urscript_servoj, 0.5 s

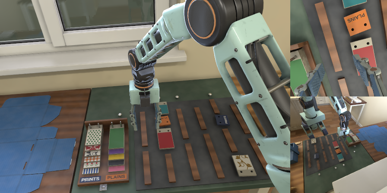R joints -11 39 -4 93 3 47 26, 563 76 84, 1 0 -100, -34 -94 -1, 68. Torso joints 302. Camera -15 299 703, 73 -28 -62, -40 -91 -5
servoj([-0.1852, 0.6861, -0.0619, 1.6222, 0.0579, 0.8275, 0.4499])
rq_move(129)
set_torso([0.302])

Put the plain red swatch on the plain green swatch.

servoj([-0.0773, 0.6702, -0.0639, 1.7587, 0.0619, 0.7113, 0.3327])
